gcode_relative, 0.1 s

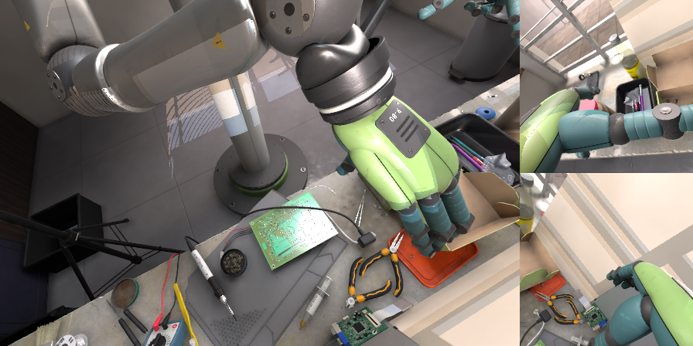R 633 -182 877, 0 0 -100, 100 4 0, 96, tips 15 -12 123, 21 106 124, 4 106 125, -13 107 122, -28 104 102. L 558 222 845, 0 0 -100, -100 -4 0, 96, tips 116 10 52, 24 -129 112, 4 -133 118, -9 -29 87, -19 -34 93. Camera 651 -344 1150, -48 25 -84, 68 71 -18

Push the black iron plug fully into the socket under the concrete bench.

T1 G91 G1 X0.0 Y0.0 Z0.0 A0.0 B0.0 C0.0 S85.4
T1 M100 (index) -2.0 0.0 0.0
T1 M100 (middle) 0.0 -25.4 -14.0
T1 M100 (ring) 0.0 -31.0 -7.0
T1 M100 (little) 2.0 -22.0 6.0
T2 M100 (thumb) 1.3 -2.5 -5.0
T2 M100 (ring) -0.1 -0.7 -3.3
T2 M100 (little) 0.1 1.0 -3.0
